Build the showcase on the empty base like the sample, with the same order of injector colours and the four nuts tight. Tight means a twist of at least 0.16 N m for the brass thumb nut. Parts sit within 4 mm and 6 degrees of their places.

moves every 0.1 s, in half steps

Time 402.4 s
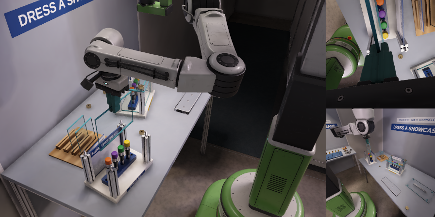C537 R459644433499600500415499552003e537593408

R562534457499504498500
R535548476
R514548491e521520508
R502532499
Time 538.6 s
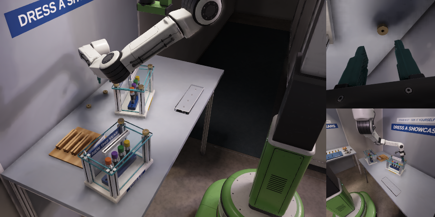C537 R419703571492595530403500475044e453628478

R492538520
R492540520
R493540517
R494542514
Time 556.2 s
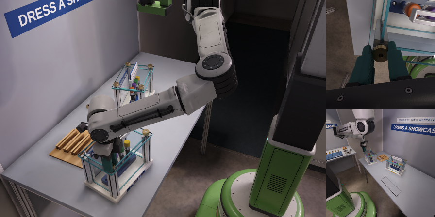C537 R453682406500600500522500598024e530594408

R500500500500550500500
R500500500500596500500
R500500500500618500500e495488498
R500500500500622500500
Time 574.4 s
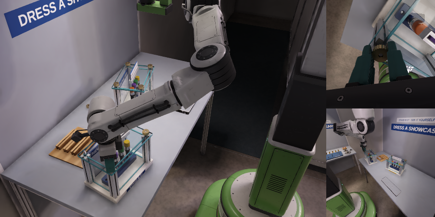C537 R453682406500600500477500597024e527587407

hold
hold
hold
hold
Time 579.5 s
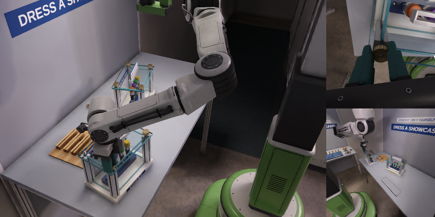C537 R453682406500600500522500597024e530593408

R500500500500550500500e495488498
R500500500500594500500
R500500500500616500500
R500500500500622500500e497492499
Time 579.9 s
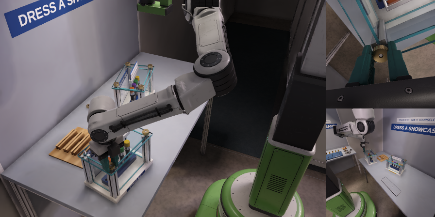C537 R453682407500600500578500562024e529592408

R499500498500622500500
R499500498500622500500e497492499
R499500498500622500500
R496500497500622500500e497492499
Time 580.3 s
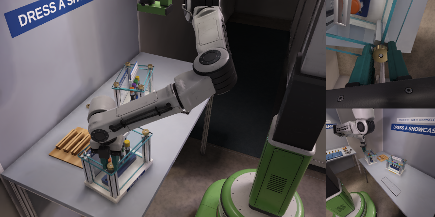C537 R454683407501600500597500477024e529590407

R496500497500622500500
R496500497501624502500e493492499
R495500498499624503500
R495500498499622503500
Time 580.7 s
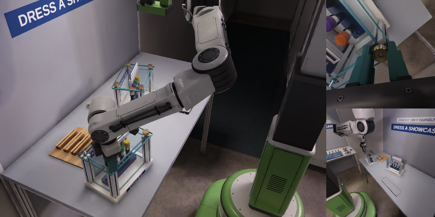C537 R454683406501600500543500410024e528589407

R496500500499622503500e497494499
R496500500499622503500
R496500500501622502500
R494500501501622502500e496498500
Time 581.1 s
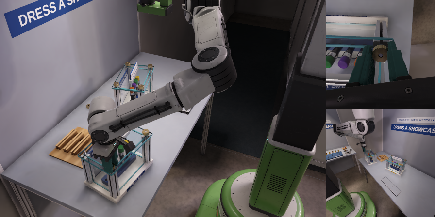C537 R454683406501600500456500410024e528588407

R494500501501622502500
R495500503501622502500e496496500
R495500503501622502500
R496498502501624502500
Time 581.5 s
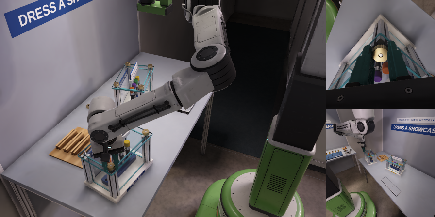C537 R454683406501600500403501478024e527587407

R496500502501624502500e500500500
R500500500500490500500
hold
hold
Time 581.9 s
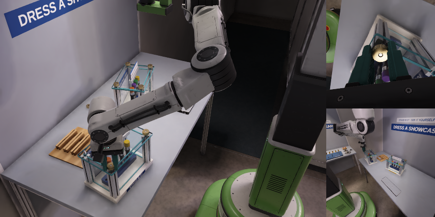C537 R454683406501600500401501486024e528588407

hold
hold
R500500500500518500500
R500500500500538500500
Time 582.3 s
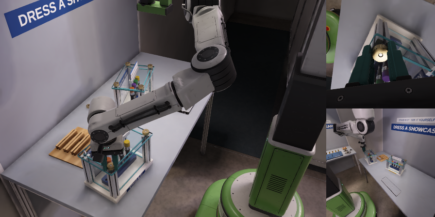C537 R454683406501600500400501493024e528588407

R500500500500548500500
R500500500500548500500e497492499
R500500500500532500500
hold
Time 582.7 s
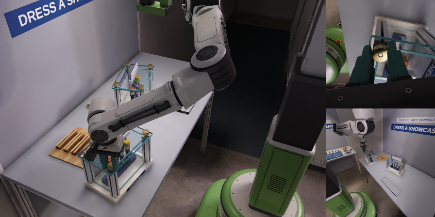C537 R454683406500600500402500519024e527587407

hold
R500500500500502500519
hold
hold
hold
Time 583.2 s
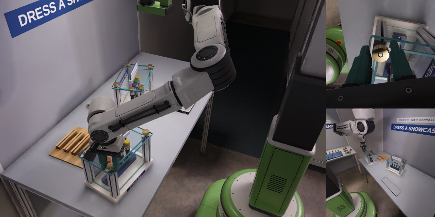C537 R454683406500600500402500520036e527587407

hold
hold
R501494502
R501470502
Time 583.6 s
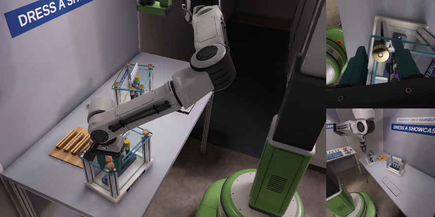C537 R454682406500600500402501520043e527587407

R497446508
R485450538503494501500
R471468574503490501500
R464488595504486500500e461496501
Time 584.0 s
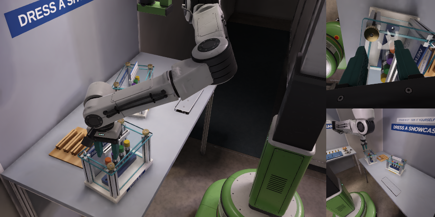C537 R451673414500600501401500516043e526582407

R462502600505486502500e453504503
R461512603506486504500e449512505
R461514603505486502500
R463512602505484502500
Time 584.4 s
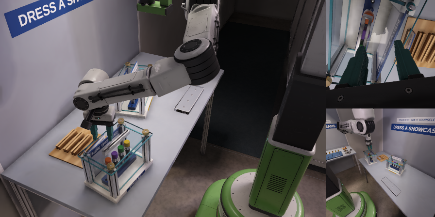C537 R443675436498600504400498506043e515584408

R461514603505484502500
R461518603505486502500
R462520600505486502500e431528522
R463524600505486502500e429530527
